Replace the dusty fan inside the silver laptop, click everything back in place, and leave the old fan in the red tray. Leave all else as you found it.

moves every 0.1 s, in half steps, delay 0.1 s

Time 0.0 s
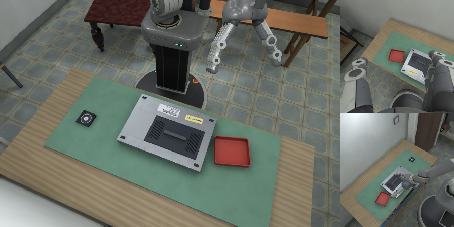C560 R551613357510573432401506492153t500408676i530590678m500590678r470590678e490543484

hold
Ri500503499r500503499
Ri500513494r500513494
Ri500520490r500520490
Ri500528482r500528482
Ri500522485r500522485
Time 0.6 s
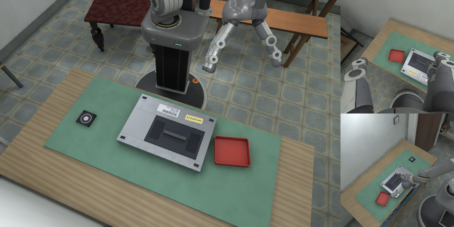C560 R551613357510573432401506492153t500408676i530605672m500590678r470605672e490543484

Ri500515489r500515489
Ri500508494r500508494
hold
Rt500501500m500499500
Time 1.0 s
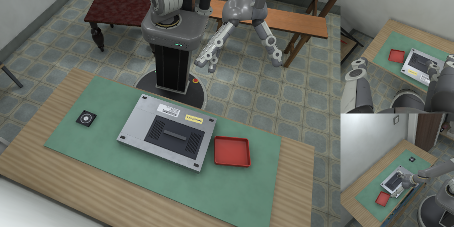C560 R551613357510572432401506492153t500407676i530624657m500590678r470624657e490543484

R491510496503498497500t500509500m500491500
R479526491508494492500t500512500m500488500
R467542485511492488500t500511500m500489500
R455554480512492484500t500509499m500490499
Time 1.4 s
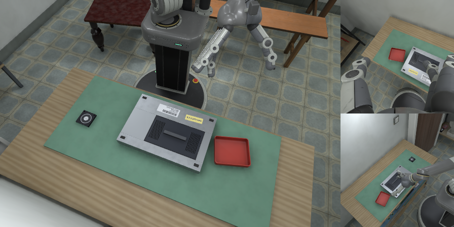C560 R548617355515575435401511490140t500416677i530624658m500580679r470624658e489543483

R450560479514492482500t500508499m500489499
R450560479512494482500t500507500m500489500
R452562478508496485500t500507500m500488500
R450564479504500486500t500507500m500488500
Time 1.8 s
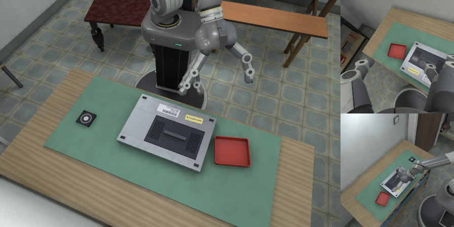C560 R538630351528577443404524487119t500425676i530624658m500567678r470624658e488543479

R448568479501508489500t500508500m500488500
R446570478496514495500t500508500m500490500
R448570477494520502500t500508500m500495500
R452570478493524506500t500509500m500496500
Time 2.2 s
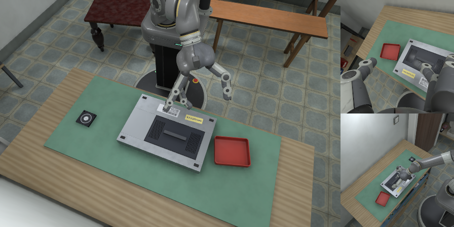C560 R526645346528576441405530493098t500433676i530624658m500554678r470624658e492543472

R453570480493528512500t500509500
R451570481497530518500t500510500
R462560482499526519500t500503500i500500499m500489499r500500499
R475544484499522517500t500498500i500501499m500499500r500501499
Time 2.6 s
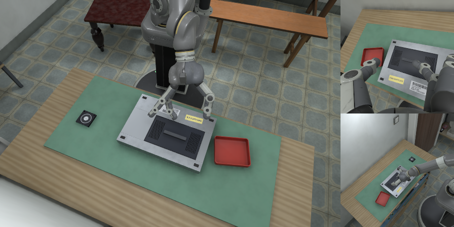C560 R515660341508576435403521512086t500443676i530624658m500552678r470624658e501544463

R477536486499522517500t500502499m500501500
R477536486499520519500
R475542486501520518500m500503500
R478546488501520518500t500502500i500503497r500503497
